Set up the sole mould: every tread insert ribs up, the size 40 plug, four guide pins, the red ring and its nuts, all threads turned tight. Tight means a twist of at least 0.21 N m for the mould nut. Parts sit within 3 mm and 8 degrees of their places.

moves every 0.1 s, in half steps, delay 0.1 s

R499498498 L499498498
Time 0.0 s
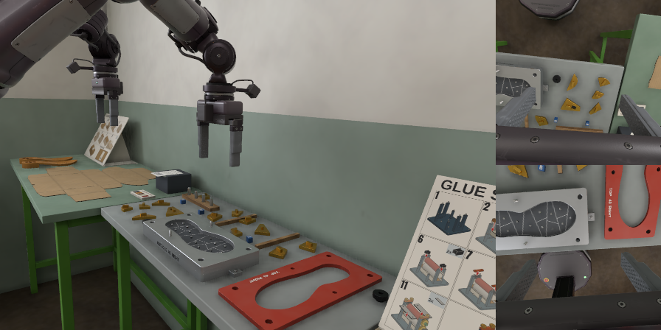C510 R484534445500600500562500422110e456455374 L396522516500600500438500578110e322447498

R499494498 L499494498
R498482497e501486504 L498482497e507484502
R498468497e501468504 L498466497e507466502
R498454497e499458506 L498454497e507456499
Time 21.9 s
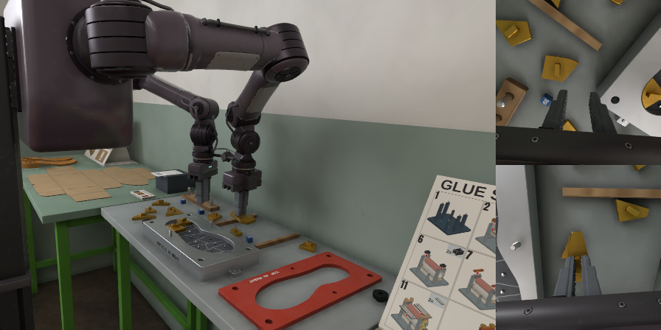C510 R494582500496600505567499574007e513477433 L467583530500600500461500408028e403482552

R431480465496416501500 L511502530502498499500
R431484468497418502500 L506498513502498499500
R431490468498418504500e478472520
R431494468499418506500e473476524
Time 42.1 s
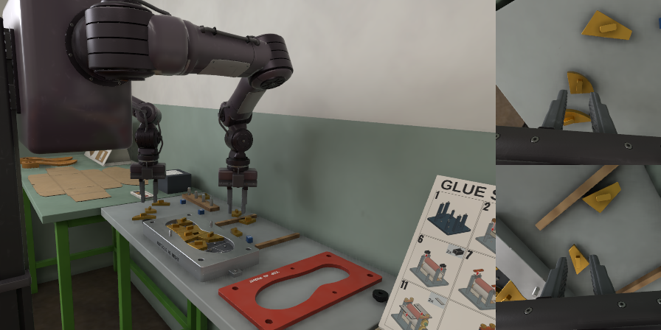C510 R493584506500600500600500508028e507481440 L418590544500600500599500513028e355482549

L499522498
L500514497502500499471
hold
hold
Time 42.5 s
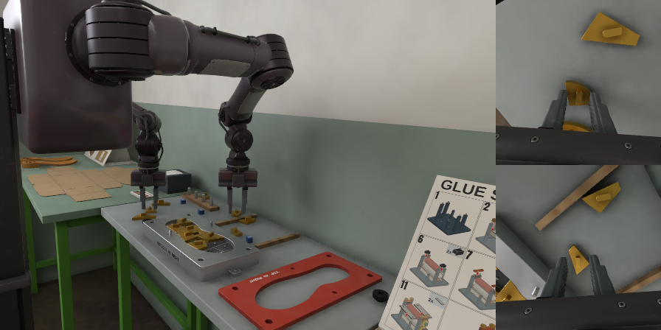C510 R493584506500600500600500508028e507481440 L418596544500600500599500513028e357483550

hold
hold
hold
hold
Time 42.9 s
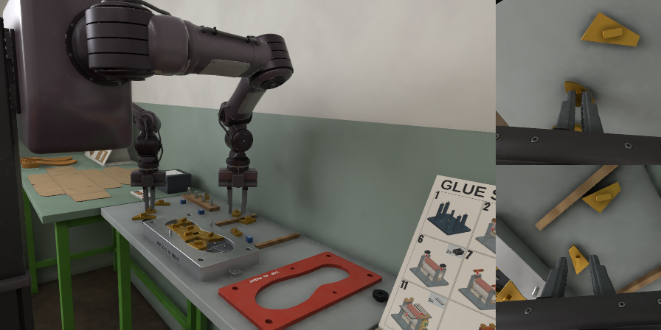C510 R493584506500600500600500508028e507481440 L418596544500600500599500513007e357483550

L500492497
L499486496
L504480489500492500500
L511476479500480500500
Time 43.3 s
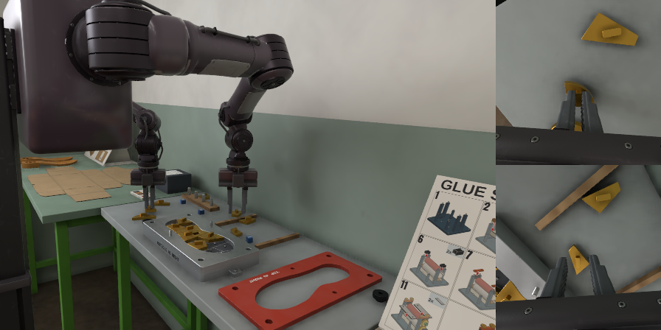C510 R493584506500600500600500508028e507481440 L418594544500600500599500514007e357483550

L522472460501464502500
L534472443500446500500
L544474427498430501500
L548476419498420501500
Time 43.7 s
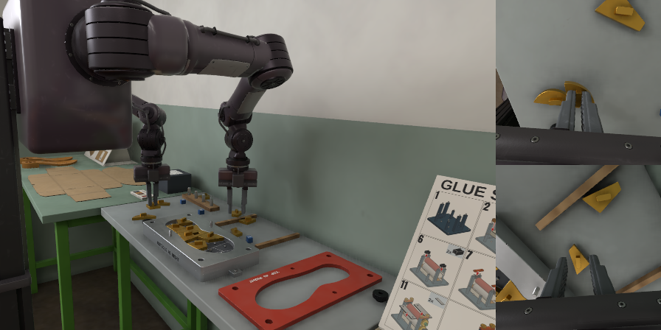C510 R493584506500600500600500508028e507481440 L424589535500600500589500546007e360482551

L550480415500414500500
L551482413500414500500
L551482413500412500500
L553484412500410500500
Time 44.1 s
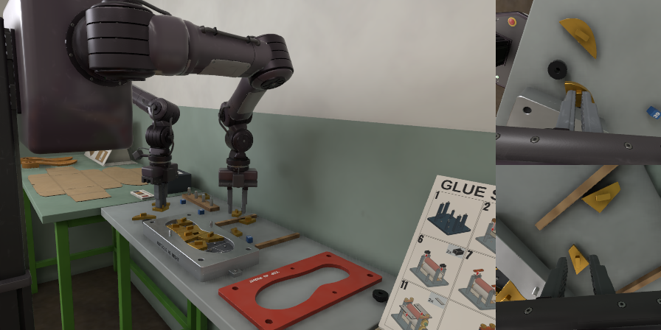C510 R493584506500600500600500508028e507481440 L435584516500600500544500590007e378485554

L548488419500420500500e598512492
L539490431500432500500e587506485
L528492452499450498500e560496486
L516494469499470498500e539482492
